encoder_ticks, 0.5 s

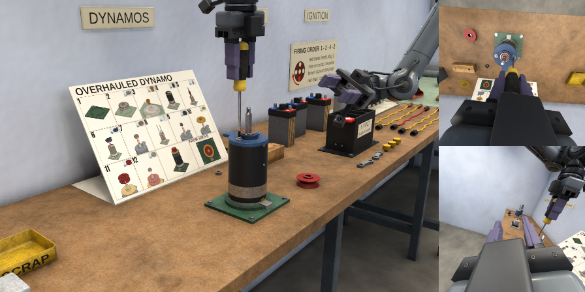R joints 27 6 -102 27 56 63 46, 390 57 276, 11 98 15, 85 -18 50, 44. L joints 32 0 1 59 -72 -89 -126, 560 167 311, 2 -3 -100, 29 96 -2, 30. Torso joints 773. Base. Camera 143 942 427, 49 -82 -30, -86 -52 -1
2355,2112,884,2357,2681,2766,2568,44,2413,2043,2060,2717,1232,1035,616,30,773,0,0,2048

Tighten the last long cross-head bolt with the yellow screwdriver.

2356,2112,883,2358,2682,2765,2569,44,2393,2028,2081,2755,1269,1006,693,0,773,0,0,2048
